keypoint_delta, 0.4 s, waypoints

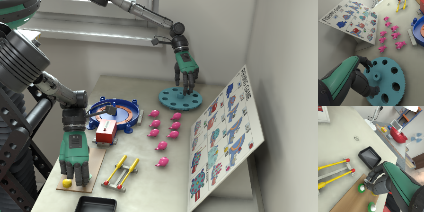R -175 738 834, -1 100 0, 17 0 -98, 3, tips 15 37 124, 24 56 125, 6 54 125, -10 40 66, -22 39 60. L 129 708 1355, 1 100 0, -42 0 91, 63, tips 15 -8 124, 24 -86 125, 7 -86 125, -10 -40 66, -21 -39 59. Base. Camera 1549, 3 51 86, 100 -5 0

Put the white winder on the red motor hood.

R500484503501499496500499505t502519493i498491496m500491495r500500498l501500498 L500500500498500504502500496t500500500i500499500m500500500r500500499l500500500 B500500500
